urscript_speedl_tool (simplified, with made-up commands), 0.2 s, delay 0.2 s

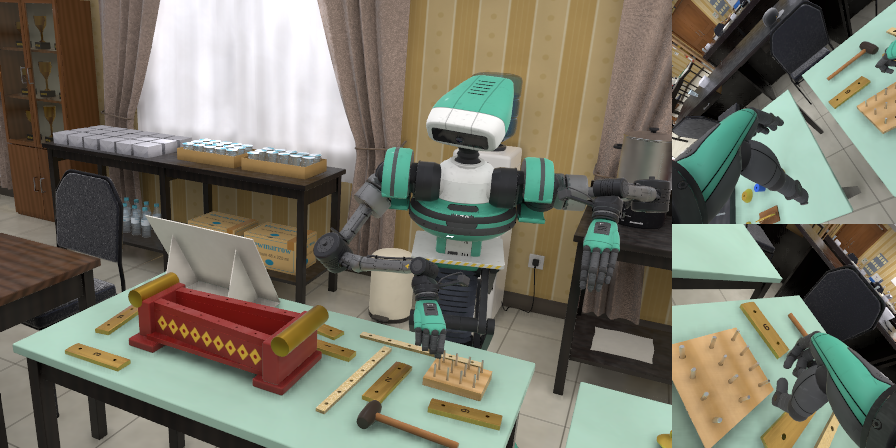R 276 781 1385, 2 100 -5, 6 -5 -100, 7, tips 17 32 106, 18 63 108, 6 43 74, -10 40 66, -22 39 60. L 622 547 1368, 0 100 0, 43 0 90, 96, tips 15 12 123, 21 -106 124, 4 -106 125, -13 -107 122, -28 -104 102. Base. Camera 867, 1 30 95, 100 -4 0

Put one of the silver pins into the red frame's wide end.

right: speedl(in_tool([0.005, -0.011, 0.062, 0.00, 0.00, 0.00]), a=5)
right: rq_move(237)
right: set_thumb([0.000, 0.000, 0.000])
right: set_index([0.000, 0.000, 0.000])
right: set_middle([0.000, 0.000, 0.000])
right: set_ring([0.000, 0.000, 0.000])
right: set_little([0.000, 0.000, 0.000])
left: speedl(in_tool([0.000, 0.000, 0.000, 0.00, 0.00, 0.00]), a=5)
left: rq_move(0)
left: set_thumb([0.000, 0.000, 0.000])
left: set_index([0.000, 0.000, 0.000])
left: set_middle([0.000, 0.000, 0.000])
left: set_ring([0.000, 0.000, 0.000])
left: set_little([0.000, 0.000, 0.000])
set_base([0.000, 0.000, 0.00])
